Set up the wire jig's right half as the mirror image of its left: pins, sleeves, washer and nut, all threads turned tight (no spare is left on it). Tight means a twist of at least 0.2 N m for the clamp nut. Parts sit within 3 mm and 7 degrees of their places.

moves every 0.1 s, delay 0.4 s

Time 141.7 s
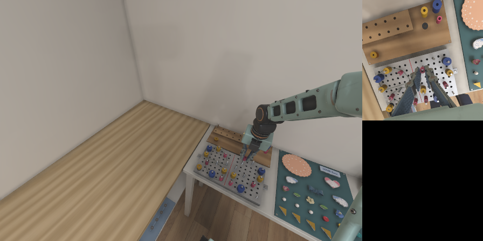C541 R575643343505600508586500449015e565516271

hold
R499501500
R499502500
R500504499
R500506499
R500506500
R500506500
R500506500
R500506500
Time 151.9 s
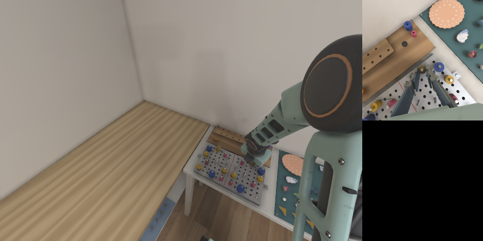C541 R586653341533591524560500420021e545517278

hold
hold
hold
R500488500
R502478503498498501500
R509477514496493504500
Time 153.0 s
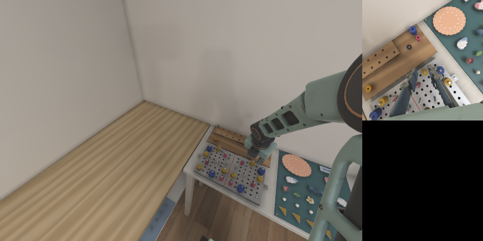C541 R590644347527594522567498425034e556515273

R519507530494489506500
R515509525495490505500
R510510516497493503500
R507510509499495502500
R503507504500497501500
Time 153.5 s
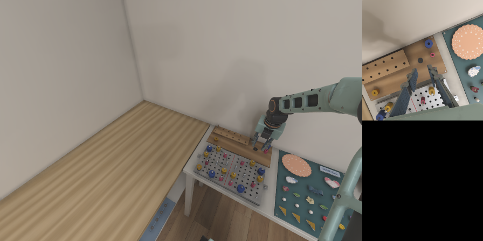C541 R601645366509599511583499444034e577530283

R501505501500499500500
R500503500
R500502500
hold
hold
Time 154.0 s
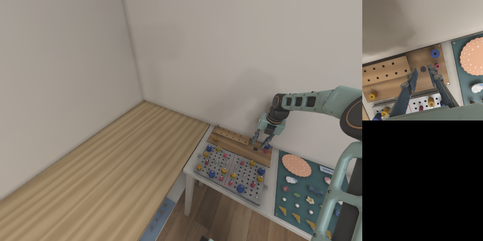C541 R604649369505600509586500450034e582538288

hold
R500512500
R500522500
R500521500
R500510501
R500504500
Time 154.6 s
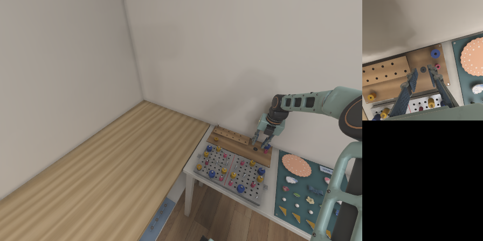C541 R604650369505599509586500450034e583539289

hold
hold
R500503500500500500490
R500503500500500500490
R500503500500500501490
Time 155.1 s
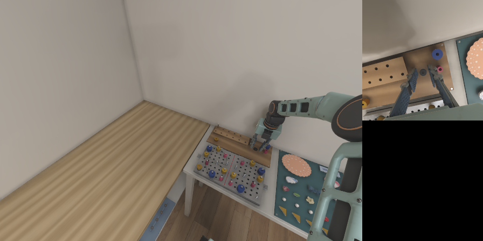C541 R604657370505599509586500450034e583541291

R500503500500500501490
R500502500500500500490
hold
hold
hold
R499502500500500500504
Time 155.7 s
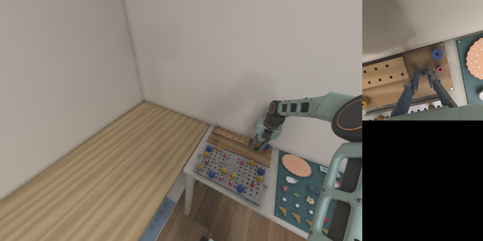C541 R604657370505600508586500450022e583541291

hold
hold
hold
hold
R498490496
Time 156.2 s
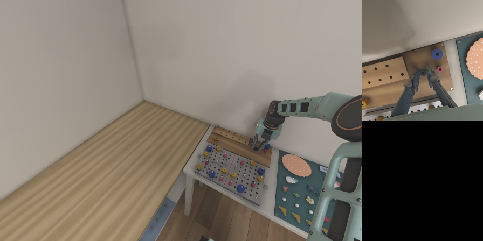C541 R604657369506599509587499450021e583541291

R495479490
R490474476
R485479461
R482484453
R481487451
R480490452
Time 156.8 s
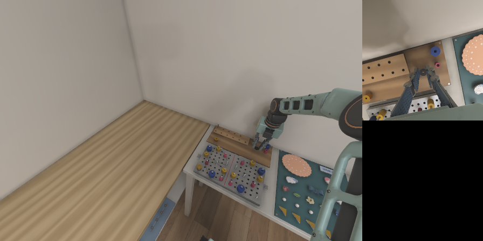C541 R602650364506599509586500450021e581534285

R480492451
R480494451
R481496451
R480498451
R481501452
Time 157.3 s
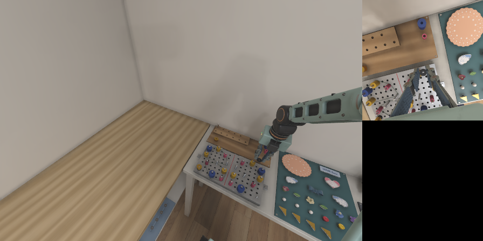C541 R591643338506599509587500450021e572516267

R484505458
R486508465
R490511476
R494512486
R497510494
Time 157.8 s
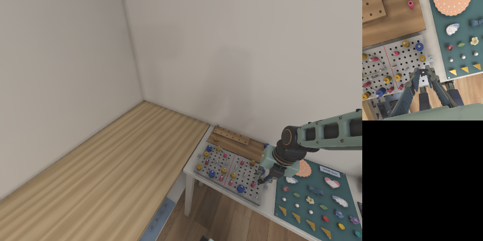C541 R581643312506599509586500450021e561507251

R499506498
R501503499
R501502500
hold
hold
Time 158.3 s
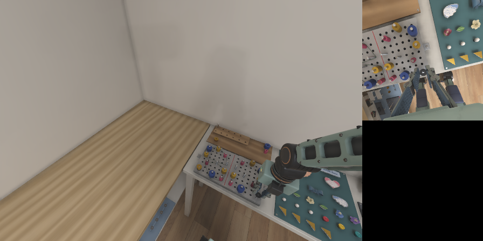C541 R578648305505600509586500450021e560507250

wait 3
R500502500
R500504500
R499506500
R499506500
R500505500e507503503
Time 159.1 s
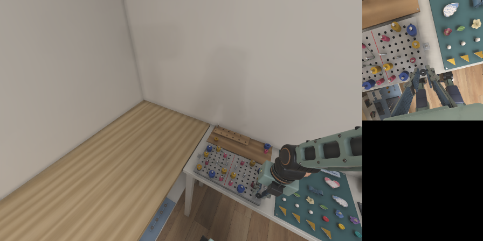C541 R578649305505599509586500450021e560507251

R500505500e507503502
R500506500e504503504
R500506500
R500505500
R500504500
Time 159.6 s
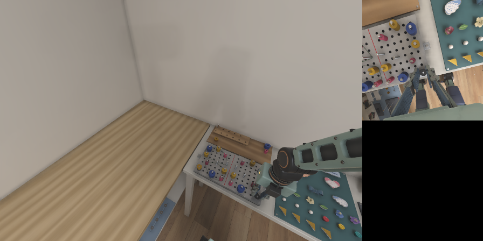C541 R578652305505600508586500450021e563508253

hold
R500501500
hold
hold
R500500500500500500512
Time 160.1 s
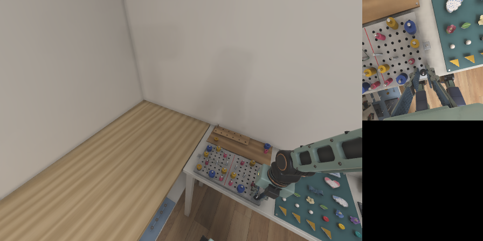C541 R578654305505599509586500450021e564509255

hold
hold
hold
hold
hold
R499487502
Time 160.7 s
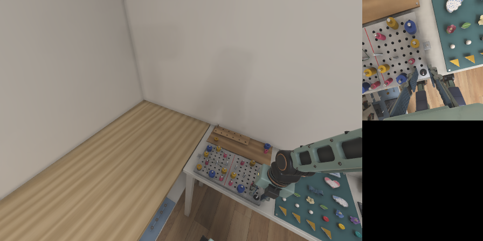C541 R578654305505599509586500450033e564509255

R498475507500500500504
R492473523499500501500
R486480541
R483489550498500501500
R482493552498500501500
R482496552
R482498551499500501500
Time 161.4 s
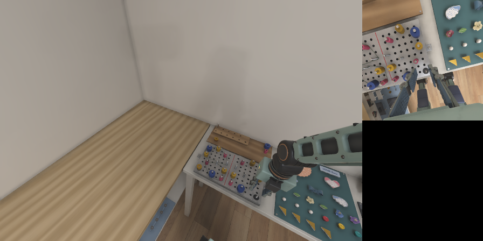C541 R576645312505600508586500450037e561508253

R482500551499500501500
R482502551499500502500
R482502551
R482503552500500501500
R482505552499500501500
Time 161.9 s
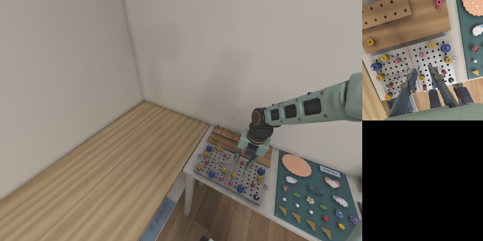C541 R566642340503600504586499450037e564517272

R483507550
R485508545500500501500
R487509538
R491510528
R494509518501500500500
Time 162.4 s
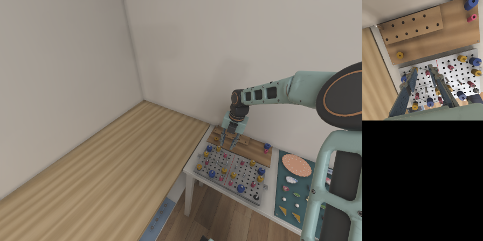C541 R556644368501600500586499449037e563533293

R497507509
R500505504
R500503501500500500500
R500501500
hold
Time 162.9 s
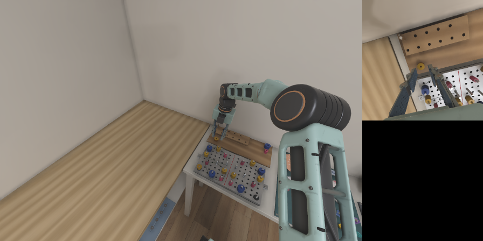C541 R551648384500600500586500450037e559545303

hold
hold
hold
R500509500e505505502
R500516501e505508503
R500515501
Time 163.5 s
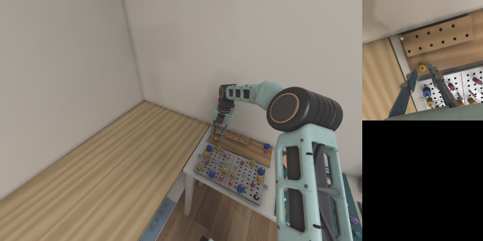C541 R551650384500600500586500449037e559546304

R500508500
R500504500
hold
R500500500
R500499500500500500463
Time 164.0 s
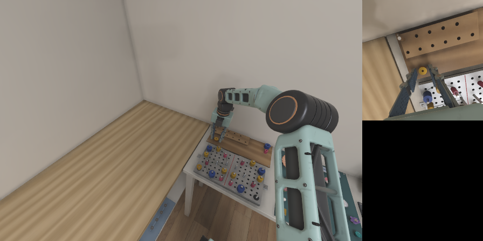C541 R551655384500600500586500449037e561549305

hold
R500500500
hold
hold
hold
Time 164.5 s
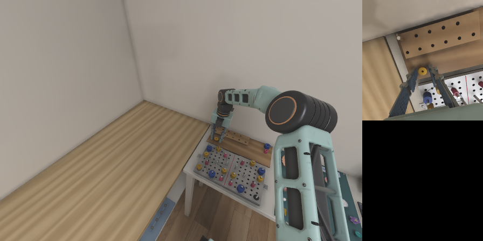C541 R551655384500600500586500449025e560549306

hold
hold
R501488497500498500500
R502476492500494500500
R507474478500489500500
R512480465500484500500
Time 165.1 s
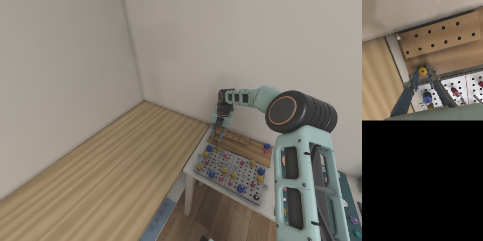C541 R551655384500600500586500449024e561549306

R515485457500481500500
R515489455499481500500
R514493455499482500500
R515495454499481500500
R515496454499481500500
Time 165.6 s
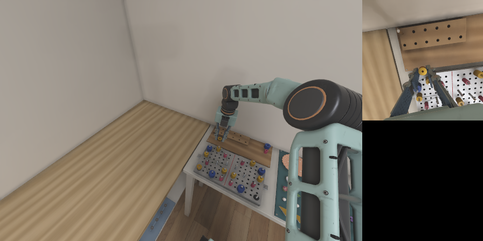C541 R555645373500600501595500467024e565533293

R515497455499482501500
R515498455499482500500
R516499454499481500500
R516500455499481500500
R516501455499482500500
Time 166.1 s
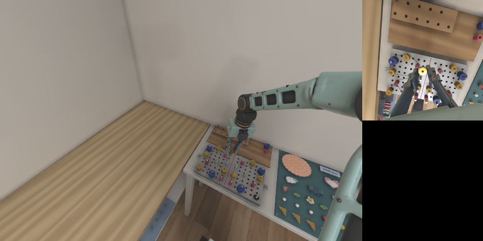C541 R564642346500600501600500506024e571520274

R515502455499482500500e501489469
R514503456499482500500e500490471
R514505459499483500500
R511506467500485500500
R508507476500489500500
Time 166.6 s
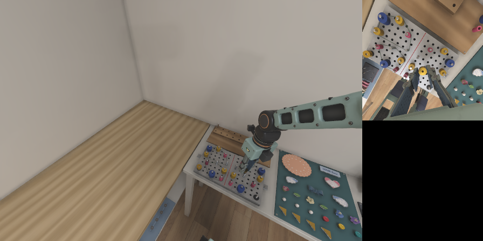C541 R571642323500600501593500537024e571512256

R506508484499493499500
R503507493499496499500
R500505498
R500503500
hold
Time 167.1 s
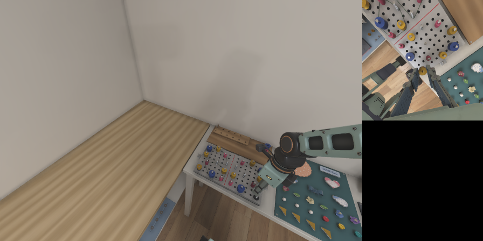C541 R577645305500600501580500560024e571509248

hold
R500500500
hold
hold
hold
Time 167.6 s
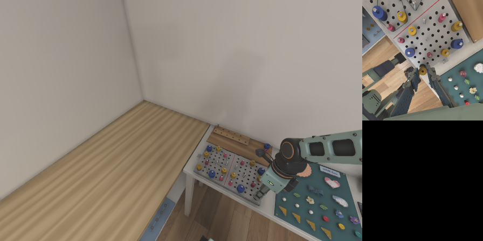C541 R578647304500600500578500562024e572509248

hold
R500502500
R500504500
R500506499
R500506499
R500506500
R500505500
R500505500
R500504500
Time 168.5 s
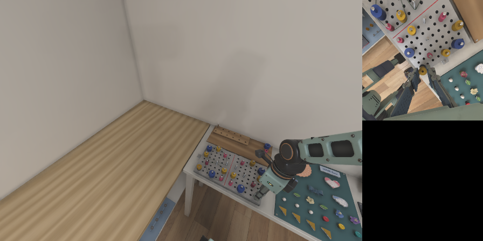C541 R578650304500600500578500562024e573510250

R500500500
hold
hold
hold
hold
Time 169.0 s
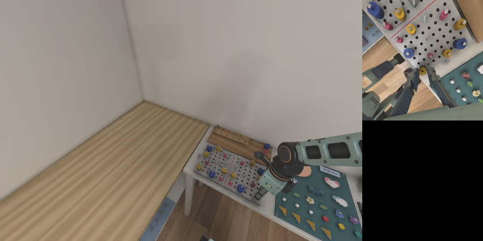C541 R578651304500600500578500562024e574511251

hold
R501500500500511500500
R501501500500525500500
R501501500500537500500
R500501500500546500500
R500501500500550500500
R500501500500551500500
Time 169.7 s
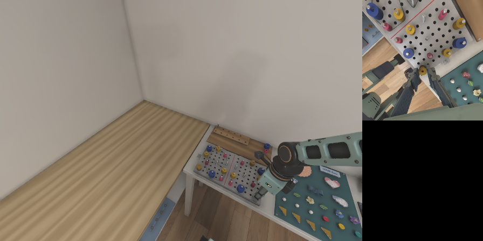C541 R578651304500600500588500547024e573511252

R500501500500550500500
R500501500500551501500
R500501500500551501500
R500501500500550500500
R500501500500550500500
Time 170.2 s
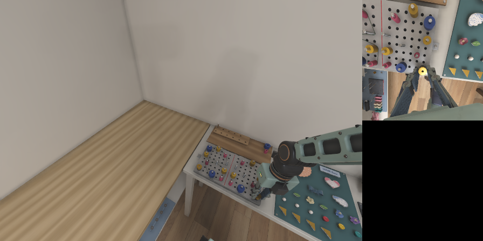C541 R578651304500600500595500469024e566509254

R500501500500550500500
R500501501500551500500
R500501501500551500500e495500503
R500501501500550500500
R500501501500551500500
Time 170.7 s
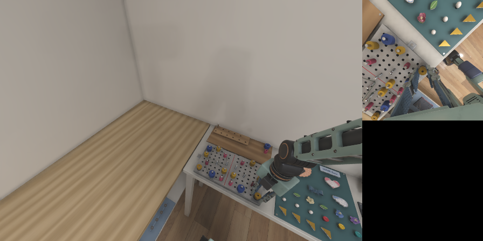C541 R578651304500600500521500402024e561509257

R500501501500550500500
R500501501500548500500
R500501501500541500500
R500501501500531500500
R501501501500517500500
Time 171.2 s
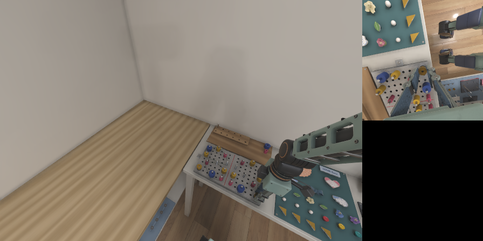C541 R578651304500600500432500426024e557509259

hold
hold
R500500500500500500500
hold
hold
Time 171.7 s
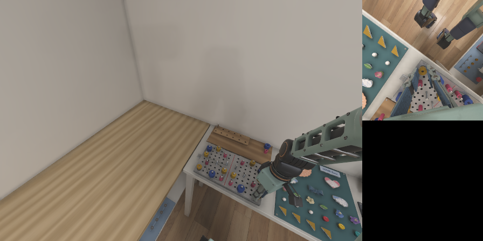C541 R578651304500600500406500465024e555509260

hold
R500500500500500500511
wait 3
R500500500500499500500
R500500501500489500500
R501500501500477500500
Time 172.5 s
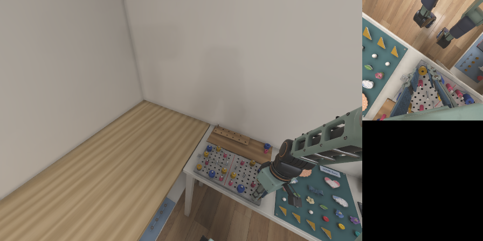C541 R578651304500600500406500466036e555509259

R500500501500464500500
R500500500500454500500
R500500500500449500500
R500500500500447500500
R500500500500448500500
